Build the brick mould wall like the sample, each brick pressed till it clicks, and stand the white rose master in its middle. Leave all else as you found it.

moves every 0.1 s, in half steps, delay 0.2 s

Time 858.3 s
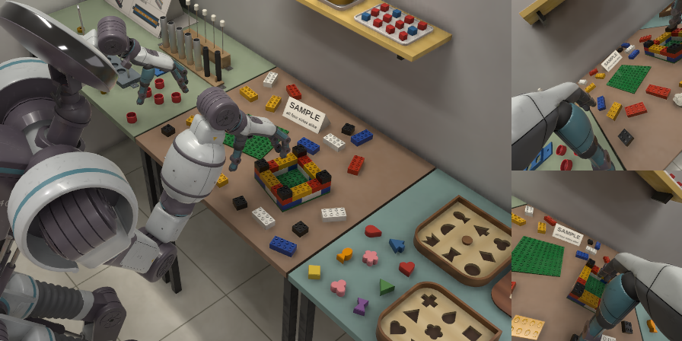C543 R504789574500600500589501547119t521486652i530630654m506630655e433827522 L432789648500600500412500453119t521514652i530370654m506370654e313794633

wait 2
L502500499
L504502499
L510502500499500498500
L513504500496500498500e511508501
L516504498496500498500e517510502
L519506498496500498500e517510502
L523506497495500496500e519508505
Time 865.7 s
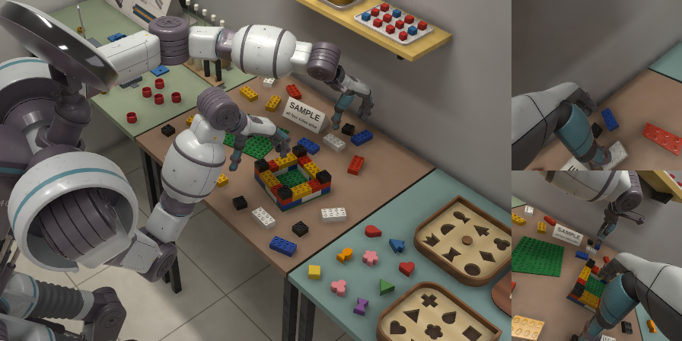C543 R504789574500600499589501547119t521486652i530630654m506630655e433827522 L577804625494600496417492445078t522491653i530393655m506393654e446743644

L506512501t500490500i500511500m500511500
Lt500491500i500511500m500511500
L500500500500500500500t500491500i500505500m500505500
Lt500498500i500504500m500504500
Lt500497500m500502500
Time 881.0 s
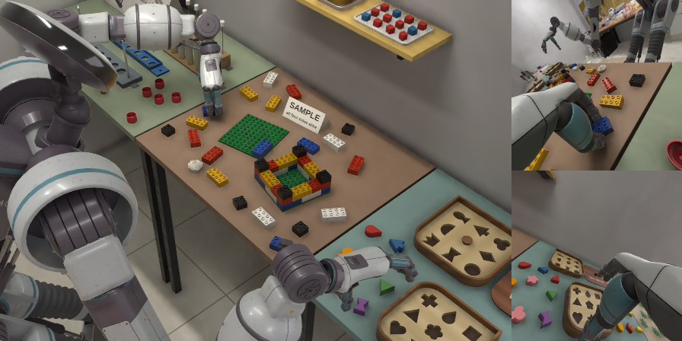C543 R566775455534593513587463533119t521486652i530630654m506630655e465825409 L468816663501600494478506597028t522467654i530419655m506419655e359748670

L500498500i499517494m500510496
L503488498500498500500i499517495
L509478495500494500500
L523474490500484500500
L535476486500474500500
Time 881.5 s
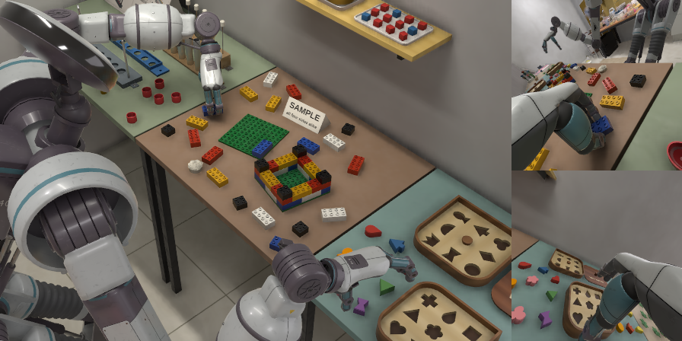C543 R566775455534593513587463533119t521486652i530630654m506630655e465825409 L469814663501600494476506597026t522465653i529419654m506419654e359747670

L544486482500466500500
L549494478499462498500
L550498477499460498500e498494501
L552498475500460497500
L553498477500460497500
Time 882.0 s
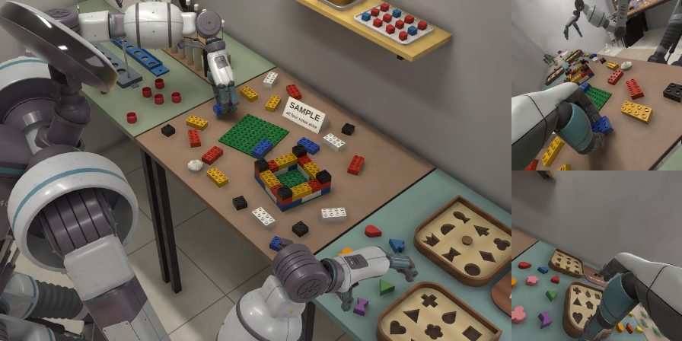C543 R566775455534593513587463533119t521486652i530630654m506630655e465825409 L481810658502600495448506585026t522465653i529419654m506419654e360747670

L550500477500460497500
L547502479499464498500
L541502481499468498500
L529508488502478499500
L517512492502486499500
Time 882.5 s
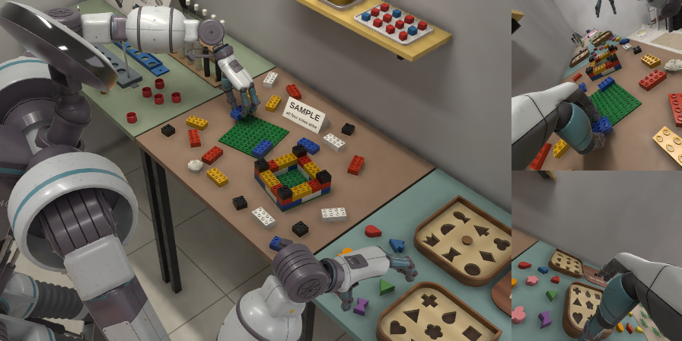C543 R566775455534593513587463533119t521486652i530630654m506630655e465825409 L494810652504600496423506563026t522465653i529419654m506419654e362747670

L508510497
hold
hold
Lt502473491m501510497
L500502500
L502504499500502500500
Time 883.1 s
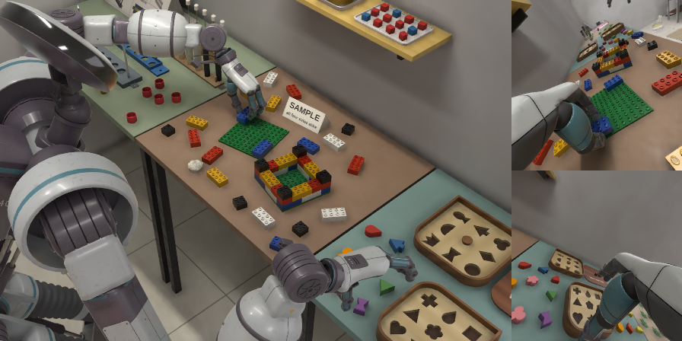C543 R566775455534593513587463533119t521486652i530630654m506630655e465825409 L496812651505600497419506558026t522465653i529419654m506419654e362748670

L500508497500504500500
L500506497
hold
hold
L500500500501500502500
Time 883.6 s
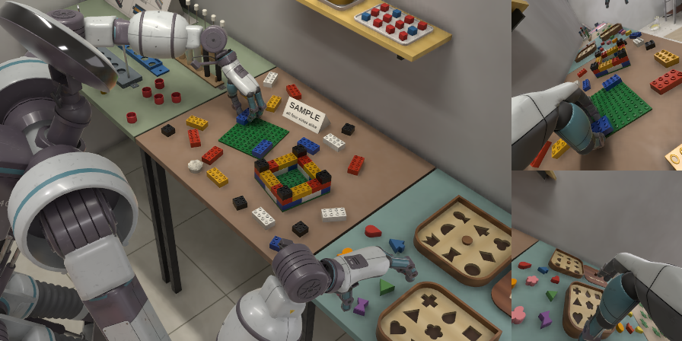C543 R566775455534593513587463533119t521486652i530630654m506630655e465825409 L496813651505600497420506560026t522465653i529419654m506419655e363748670

L500504500
hold
L500504500
L503502500
hold
L500502503
L497504502
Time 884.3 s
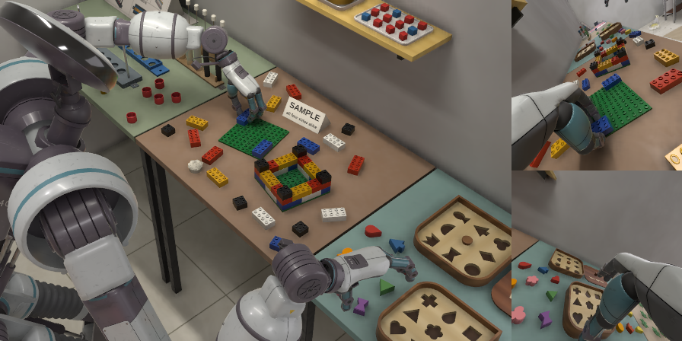C543 R566775455534593513587463533119t521486652i530630654m506630655e465825409 L496814651504600497420505560026t522465653i529419654m506419655e363748670

L497504500
L500504497
L502504499
L501504502
L501510502
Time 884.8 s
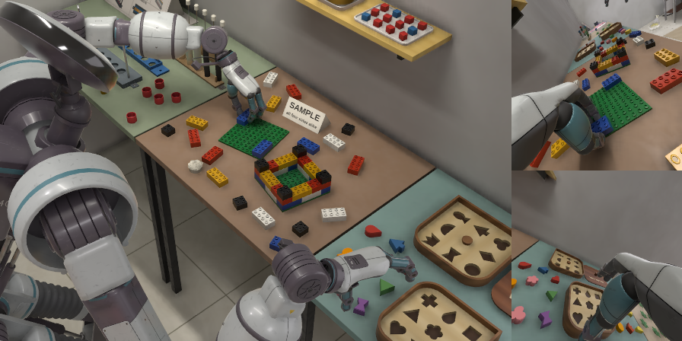C543 R566775455534593513587463533119t521486652i530630654m506630655e465825409 L496814651504600497420505560026t522465653i529419654m506419655e363749670

L500518500
L500528500e504504499
L500536500e504504499
L500534500
hold
hold
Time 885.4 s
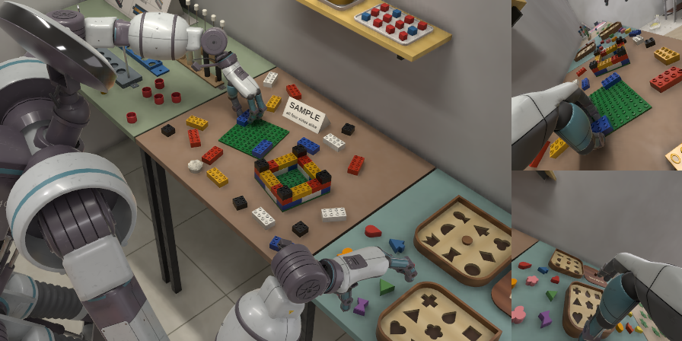C543 R565775454534593513587463533119t521486652i530630654m506630655e465825409 L496815651505600497420505560025t521465653i529420654m506420654e363748670

L500518500t502479494i500513496m500507497
L500506500t501493498i500504499m500503499
L500504500t500501500i500499500m501500500
L500502500m500499500
Li500499500
L498498501t499500500i500499500m500499500
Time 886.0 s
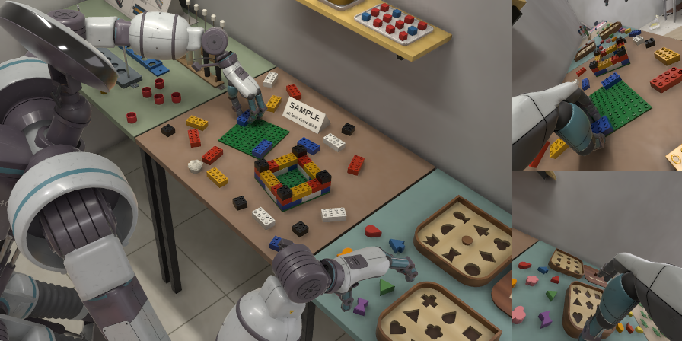C543 R566775455534593513587463533119t521486652i530630654m506630655e465825409 L496815651504600497420505560029t522468653i530418654m507419654e363748670

L500488503t500502500i500497500m500497500
L505476509t500505500i500494500m500493500
L513466533500496500500t500506500
L522466561500490500500t500503500
L531478587500488500500
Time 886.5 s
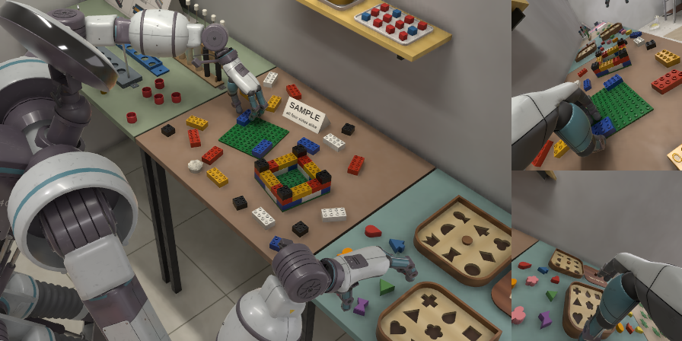C543 R566775455534593513587463533119t521486652i530630654m506630655e465825409 L497810654504600497419505559039t521472653i530413654m506412654e364747670

L540492601500486500500e541500501
L540500605500486500500e548500501
L540502608502484499500
L539504606502484499500
L539504606502484499500
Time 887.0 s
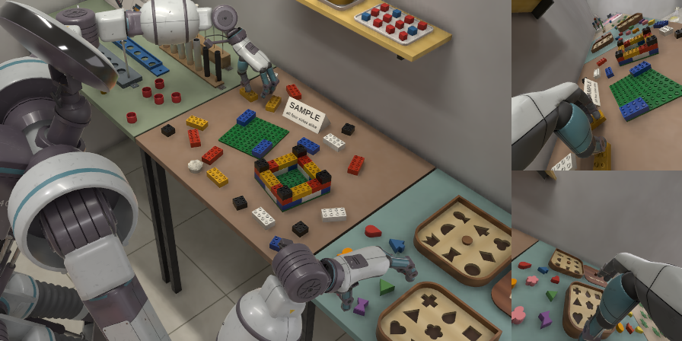C543 R566775455534593513587463533119t521486652i530630654m506630655e465825409 L507808680504600497413505548041t521473653i530411654m506411654e375748670

L537504600502486499500
L533504586502488499500
L523508560503492500500e544498492
L513512533503494500500e528496496
L504508515
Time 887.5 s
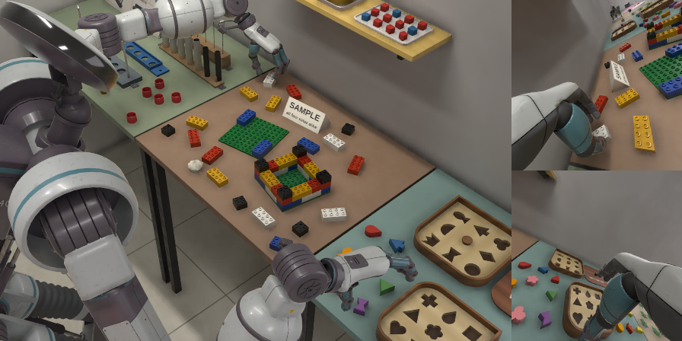C543 R566775455534593513587463533119t521486652i530630654m506630655e465825409 L516809703505600497408506538041t521473653i530411654m506411654e391750668

hold
L500500500
hold
hold
hold
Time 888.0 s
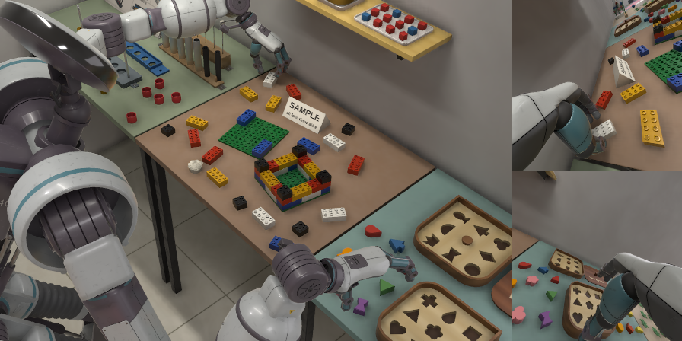C543 R566775455534593513587463533119t521486652i530630654m506630655e465825409 L517810705505600498407506537041t521473653i530411654m506411654e392750668

L506504501
L510508500
L509512498
L503514500
L500520503
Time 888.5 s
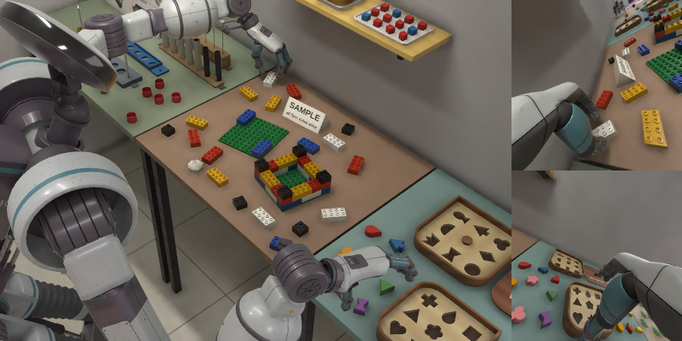C543 R566775455534593513587463533119t521486652i530630654m506630655e465825409 L518812705505600498407506537041t521473653i530411654m506411654e394750668

L498522501t500498500i500501500m500502500
L500522500t500495500i500504500m500505500
L500516500t500492500i500507500m500508500
Lt500489500i500510500m500510500
Lt500490500i500511500m500510500
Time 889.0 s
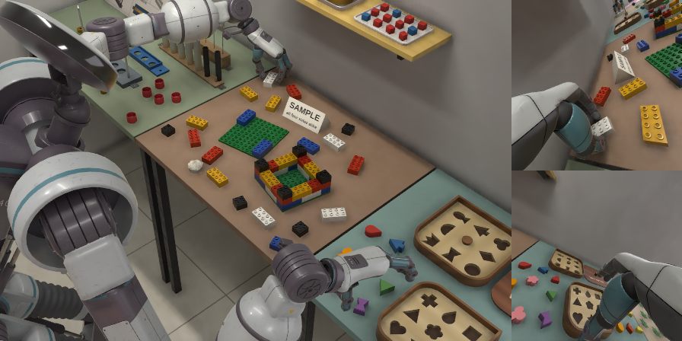C543 R566775455534593513587463533119t521486652i530630654m506630655e465825409 L518817705505600498407506537033t521469653i530415654m506415654e394753667

L500500500t500498499i500501499m500500499
Lt501486495i500506497m500502497
Lt503475492i500512495m500505496
Lt503475492i500514496m500508497
L500498500t502475492i500517495m500510497
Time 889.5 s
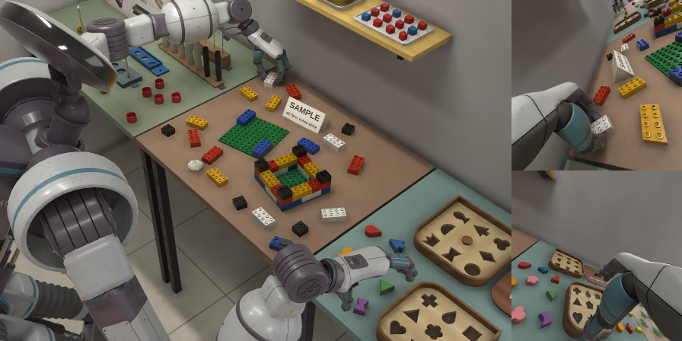C543 R566775455534593513587463533119t521486652i530630654m506630655e465825409 L518817705505600498407506537027t522465652i530418654m506418654e394753667

L500488500
L500476497500498500500
L495460484500492500500
L490452467500486500500
L485460444500476500500e424470516
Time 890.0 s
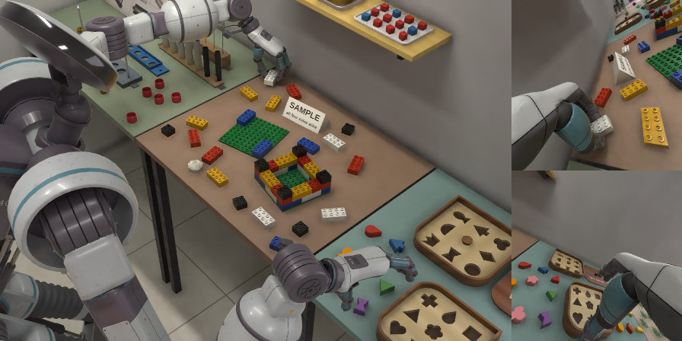C543 R566775455534593513587463533119t521486652i530630654m506630655e465825409 L518812704505600498406505534026t521465652i530419654m506418654e392751668

L480476422500466500500
L476488410499462498500
L477496407499462498500
L477500407497460500500
L478500409497460500500
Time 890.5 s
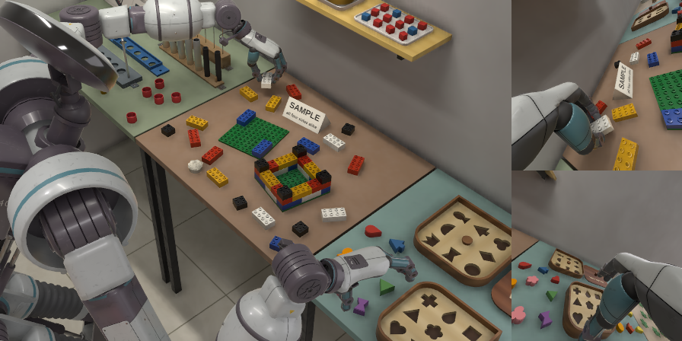C543 R566775455534593513587463533119t521486652i530630654m506630655e465825409 L512806685505600501400505506026t521465652i530419654m506418654e372744671

L478500409497462500500
L478502409500462500500
L478500409500460500500
L479500407498460501500e507506500
L479500407498460501500e520508500
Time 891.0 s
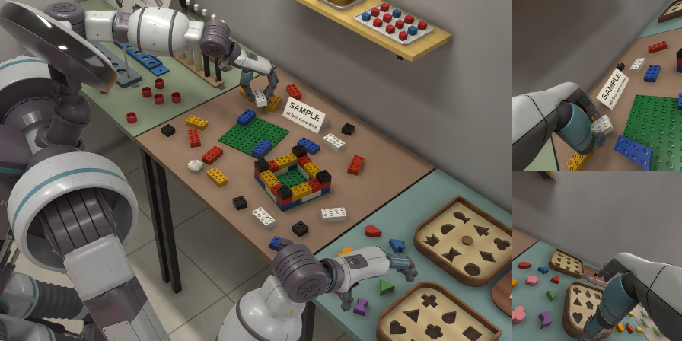C543 R566775455534593513587463533119t521486652i530630654m506630655e465825409 L506806660506600503405506470026t521465652i530419654m506418654e364744671

L481500409500460500500
L479500410501460502500
L479500410500460503500
L481502409500460503500
L480508412500462503500e577530489
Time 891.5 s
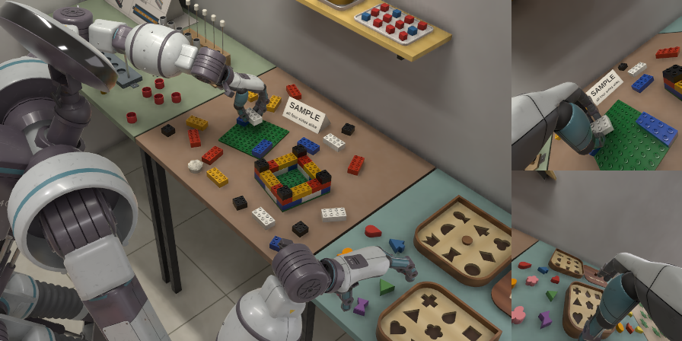C543 R566775455534593513587463533119t521486652i530630654m506630655e465825409 L500805636505600504422507437026t521465652i530419654m506418654e372748670

L482520423501468502500e570532486
L487530440501474502500e563532484
L492534463500484503500
L497528487
L499516498
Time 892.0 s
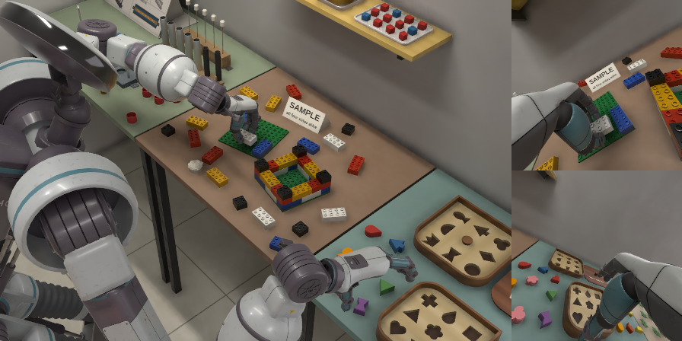C543 R566775455534593513587463533119t521486652i530630654m506630655e465825409 L496810618505600505442507419026t521465652i530419654m506418654e387756667

L500506500500500503500
hold
hold
L505504496
L510508493498502501500
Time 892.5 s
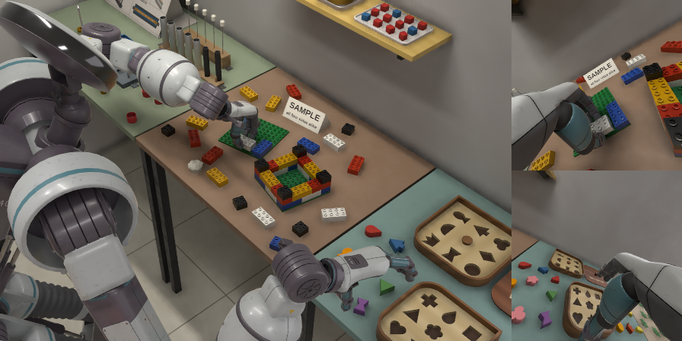C543 R566775455534593513587463533119t521486652i530630654m506630655e465825409 L495812618503600505442506419026t521465652i530419654m506418654e388757667

L507510492
L502508496498500501500
L500504500
L501504502
L501510502
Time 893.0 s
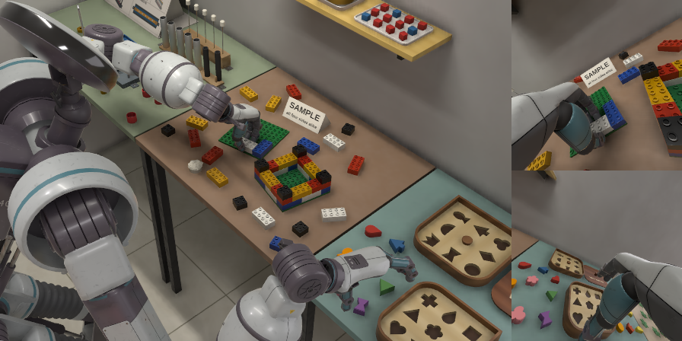C543 R566775455534593513587463533119t521486652i530630654m506630655e465825409 L497813617502600504442505419026t521465652i530419654m506418654e389758666

L500518500
L500526500
L501534502
L500534503
L498530501
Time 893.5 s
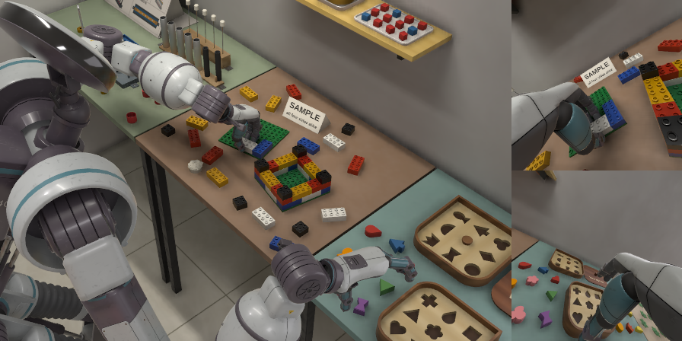C543 R565775455534593513587463533119t521486652i530630654m506630655e465825409 L497814617503600504442505419026t521465652i530419654m506419654e389759666

hold
hold
L500518500t501487497i500508498m500504499
L500506500t500499500i500501500m500501500
L500504500t500501500i500499500m500499500
L500502500
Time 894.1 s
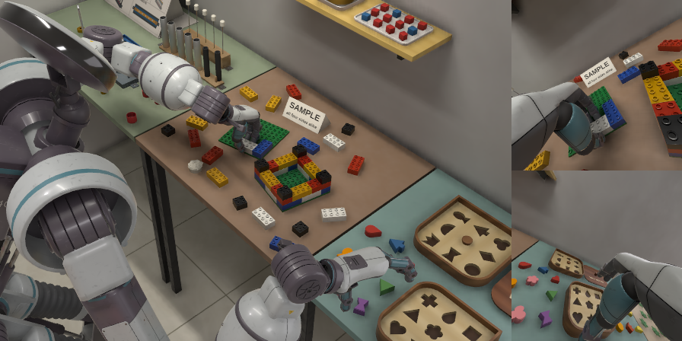C543 R566775455534593513587463533119t521486652i530630654m506630655e465825409 L497814617503600504442505419027t521466652i530418654m506418654e389760666

Lt500500499i500499500m500499500
L500498500t500501500i500499500m500499500
L503488500t500504500i500496500m500496500e502488503
L508478501t500504500i500496500m500496500
L531466501500502500500i500498500
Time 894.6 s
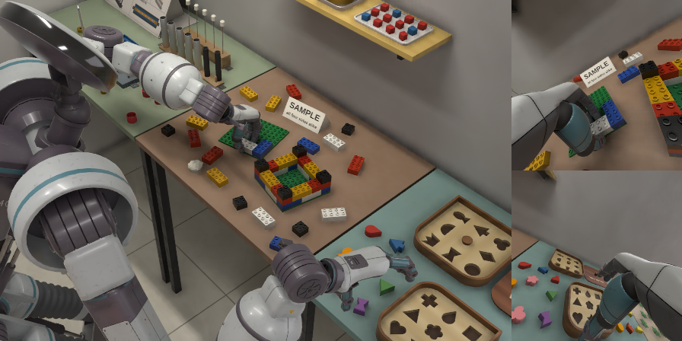C543 R566775455534593513587463533119t521486652i530630654m506630655e465825409 L497814617502600504441505419032t521468652i530416654m506416654e390759666

L558464503498506501500
L589474507497508502500i500499500m500499500e563488490
L607488508495510504500t501501501
L616496510495512504500i500498501
L616500509497512502500m500499501e576500474
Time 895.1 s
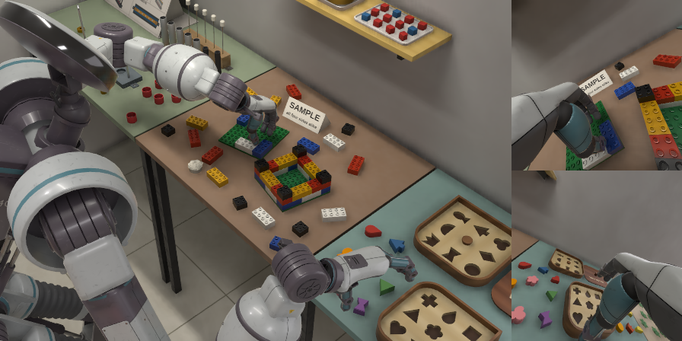C543 R566775455534593513587463533119t521486652i530630654m506630655e465825409 L514807618500600502437502422039t521472652i530413654m506412654e403756664

L614500511497510500500e576496472
R500500500 L614498508497510500500m500499500e577496469
L614500508496510501500e578498463
L613502509496510501500e578494460
L603504509497510500500
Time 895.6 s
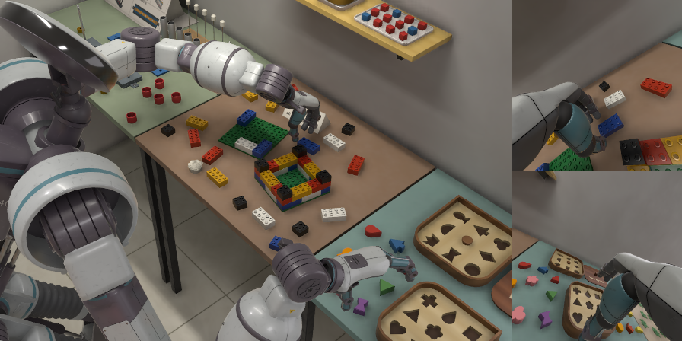C543 R566775455534593513587463533119t521486652i530630654m506630655e466825409 L545807620497600498430496429041t522472653i530412655m506411654e424755656

L586508507499508498500
L556510505499506498500
L528516504
L510514503
hold
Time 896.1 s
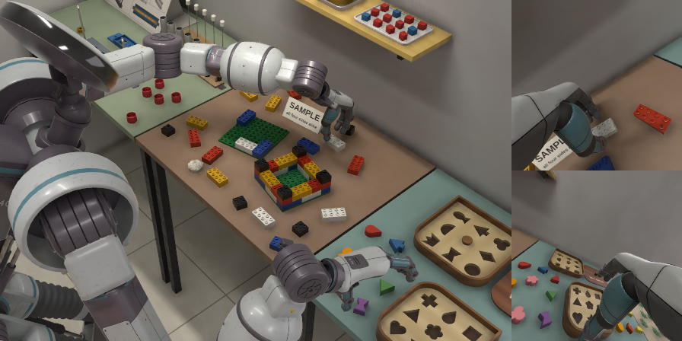C543 R566775455534593513587463533119t521486652i530630654m506630655e465825409 L564809621495600496425493434041t522472653i530412655m506411654e437755647

hold
hold
L500510503
L500520503
L500526503
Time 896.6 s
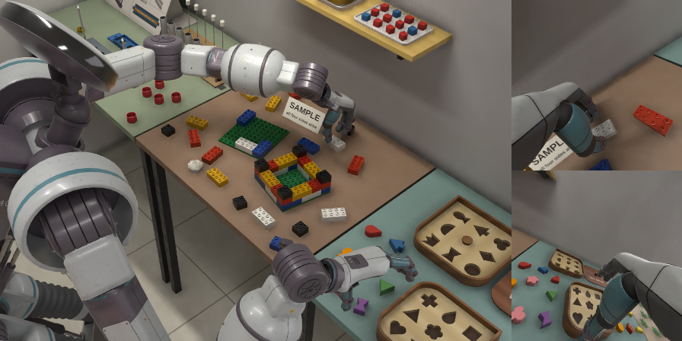C543 R566775455534593513587463533119t521486652i530630654m506630655e465825409 L564811621496600496425494434041t522472653i530412655m506411654e437756647

L500524500t500498500i500503500m500501500
L500520500t500495500i500506500m500505500
L500514500t500491500i500509500m500508500
L500508500t500489500i500511500m500510500e501496502
Lt500494500i500503500m500510500
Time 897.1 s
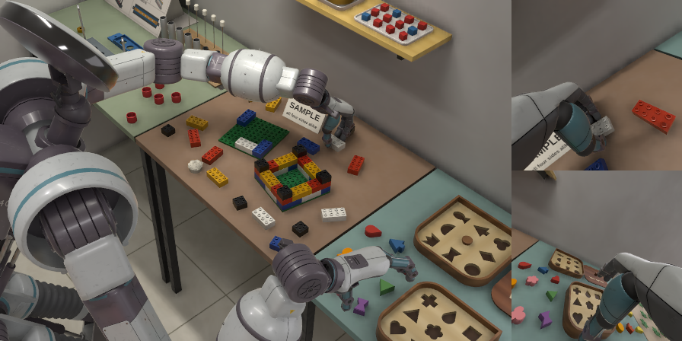C543 R566775455534593513587463533119t521486652i530630654m506630655e465825409 L564816622496600496425494434032t522468653i530417655m506415654e437759647

Lt501492498i500507498m500501499
Lt502481494i499513495m501503497
Lt503472490i499518493m501505496
hold
L500498500t503472491i500520494m500509497
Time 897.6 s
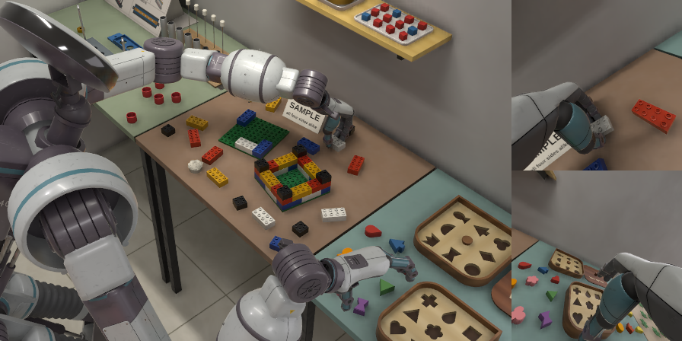C543 R566775455534593513587463533119t521486652i530630654m506630655e466825409 L564817622496600496425494434026t521465653i530419655m506418654e437758647

L500486500
L500468500
L498438501
L491418505
L457430520500494500500e468466530
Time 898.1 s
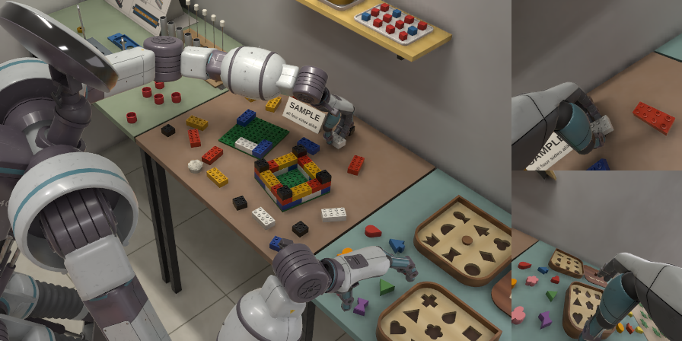C543 R566775455534593513587463533119t521486652i530630654m506630655e466825409 L564810622496600496425494434026t521465653i531419655m506418654e437756648

L421464535500490500500e434482546
L401494548500488500500e415496550
L395514550498488501500e410504547
L397524549500488503500e404506543
L398526548500488503500e405506537
